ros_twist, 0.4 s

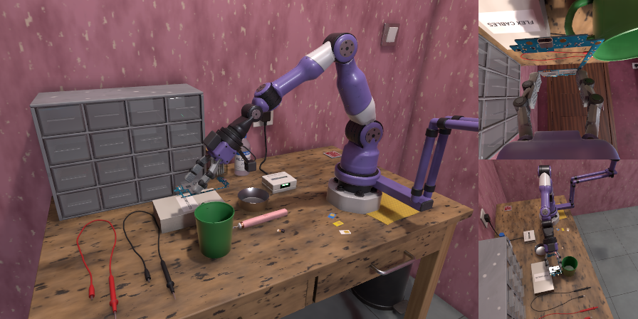R 453 -52 129, 70 0 -71, 0 100 0, 49. Camera 628 558 445, -40 -84 -38, -90 43 0

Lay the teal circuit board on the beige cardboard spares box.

twist: {linear: {x: 0.037, y: -0.145, z: -0.108}, angular: {x: 0.02, y: -0.04, z: 0.03}}
gripper: {position: 0.043}
